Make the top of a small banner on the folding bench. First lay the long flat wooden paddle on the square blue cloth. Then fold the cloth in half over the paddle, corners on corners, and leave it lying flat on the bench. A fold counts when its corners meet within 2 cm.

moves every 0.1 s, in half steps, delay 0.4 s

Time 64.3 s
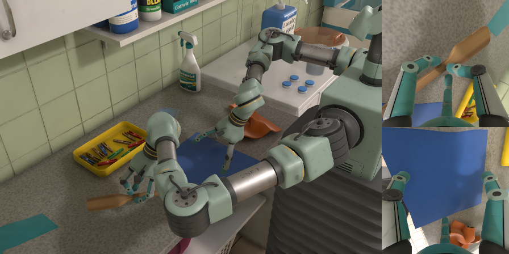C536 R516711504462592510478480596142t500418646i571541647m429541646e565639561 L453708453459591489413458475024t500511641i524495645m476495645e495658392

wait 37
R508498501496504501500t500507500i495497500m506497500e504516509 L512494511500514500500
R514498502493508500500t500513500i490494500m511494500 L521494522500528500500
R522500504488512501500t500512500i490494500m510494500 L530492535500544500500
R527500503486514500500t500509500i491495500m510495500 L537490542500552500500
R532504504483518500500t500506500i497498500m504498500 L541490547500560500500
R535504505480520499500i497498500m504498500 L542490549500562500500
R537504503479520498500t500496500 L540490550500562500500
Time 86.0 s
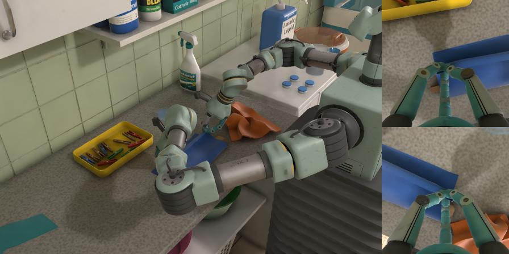C536 R508716545460591509565521573000t500495648i505503649m492505649e585659585 L472716500474591531535479591000t500502646i506496648m493493647e489663412

R487530506 L498528497
R493518505 L500518497
hold
R501500502 Lm534522467
L503498500
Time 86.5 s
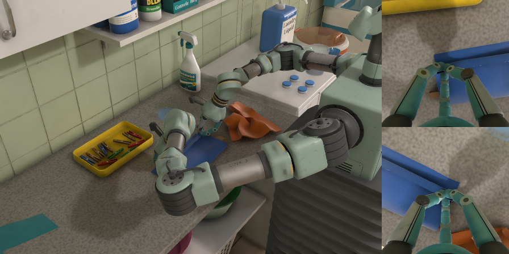C536 R503722547460591507560521578000t500495648i505503649m492505649e584663583 L469722501472591529529479594000t500502646i506496648m492493647e489666413

hold
Ri477487483m524485483 Lt500472479
R500498500t500506494i488493490m513492490 L501498502t500486488i475514477m522515480
R498496501t500485499i510506497m492504497 L500496503t500515499i503498494m497500495
R496496501t500471500i523514499m477513498 L497496507t500531501i523487498m477489499
R496494501t500473500i526517499m475515498 L497494507t500530502i528483500m475486500
R496494501t500478499i523514500m479512500 L497494507t500527501i527484502m476487502
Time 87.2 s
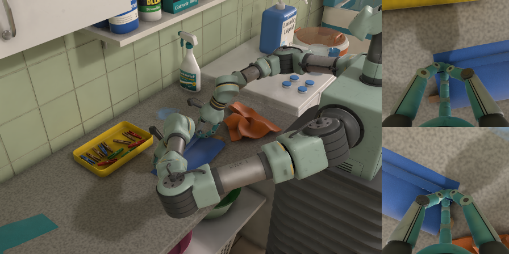C536 R502725548460591507560521578000t500495648i505503649m492505649e584665582 L469725500472591529529479594000t500502646i506496648m493493647e490668413

R496494501t500491499i512507499m487507499 L496494505t500511500i513492501m489494501
R497496502i505503500m491505501 L496494505i504498500m494497501
R494496502m492504501 L495494506m496497501
R492492506m493504501 L493492507t500499500i499500500
R487488506 L491488511i499500500
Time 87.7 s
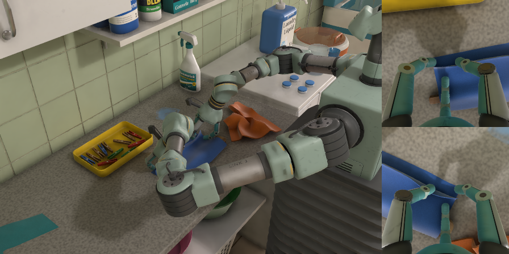C536 R500724548460591507560521578050t500466647i528516647m472516646e583665582 L468725502472591529529479594051t500534647i529483646m471483646e489668414

R485480510t500502500i497498500m502499501 L488478514m498498501
R483468510t500506499i492495498m510495499 L484466516
R483452510t500500501i500499500m504498500 L486450515m501500500
R486438508t500498500i502501500 L488438514m502501500
R489424505 L491424509
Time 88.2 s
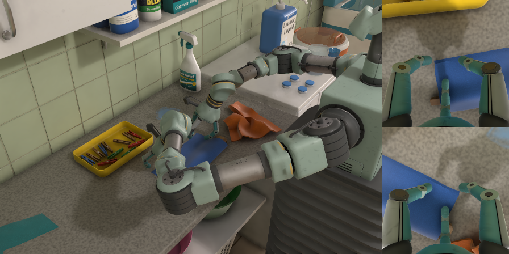C536 R498723549460591507560521578063t500462646i533519646m464520646e582664581 L466724503472591529529479594061t500538647i533481647m466481646e489667416

R494414502 L496414505
R504410495 L506410498
R515412487 L519410492
R534422476 L537420479
R549432465 L551432469
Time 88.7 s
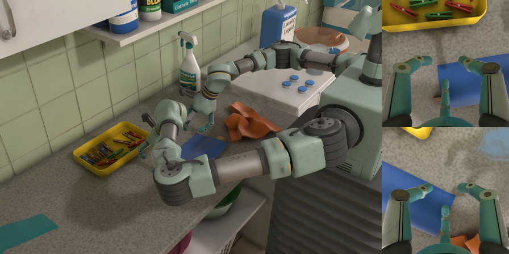C536 R494714551460591507560521578059t500462646i532518646m468518646e580658580 L463714506472591529529479594061t500538647i533481647m466480647e487662419

R559450458 L561450462
R559464458 L559464463
R542480473e507498507 L543480474
R522490487e500500500
Re500504500
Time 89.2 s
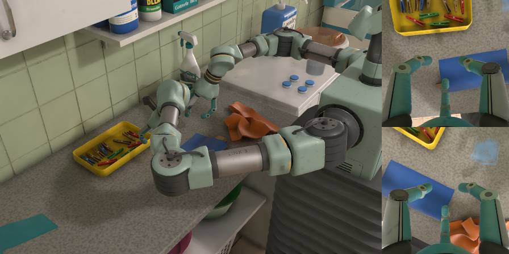C536 R498697547459591507559521578060t500462646i533519646m467519646e581646582 L467697503471591529529479594061t500538647i533481647m467480647e486653417

hold
hold
hold
R504496499
hold
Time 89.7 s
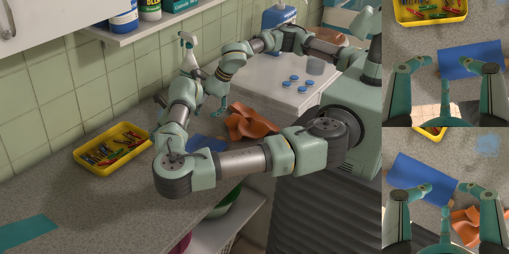C536 R505693542459591507560521578060t500462646i533519646m467519646e582643584 L475693498471591529529479594061t500538647i533481647m467480647e487651412

hold
hold
hold
hold
hold
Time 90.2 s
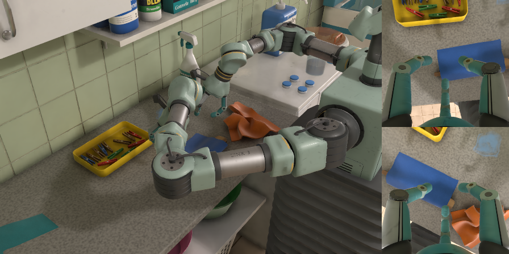C536 R505693542460591507560521578060t500462646i533519646m467519646e582643584 L474693498471591529529479594061t500538647i533481647m467480647e487651412

hold
hold
hold
hold
hold
